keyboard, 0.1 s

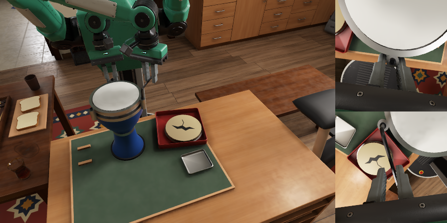R -72 434 640, 0 100 0, -91 0 41, 17. L -221 482 695, 11 94 -32, -95 0 -30, 17. Base. Camera 753, -3 68 74, 100 4 0

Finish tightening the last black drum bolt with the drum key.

R> w1 L> x17
